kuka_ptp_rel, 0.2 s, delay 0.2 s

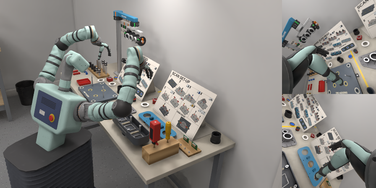R joints 88 128 -18 104 159 -117 61, 389 -400 1132, 0 0 -100, 100 0 0, 81, tips 13 -10 103, 18 89 104, 3 90 105. L joints 158 45 -72 85 148 -132 125, 466 -11 1160, 0 0 -100, -100 0 0, 81, tips 13 10 103, 18 -89 104, 3 -90 105. Torso joints 77. Base. Camera -704 -1240 1746, 70 55 -46, 62 -78 1

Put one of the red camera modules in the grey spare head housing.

R: PTP_REL {A1 0.21, A2 0.29, A3 -0.04, A4 0.11, A5 0.25, A6 -0.03, A7 0.00}
L: PTP_REL {A1 0.22, A2 0.18, A3 -0.04, A4 0.27, A5 0.21, A6 -0.03, A7 0.19}
SET_base({forward 22.2, left -3.1, turn_left -5.68})
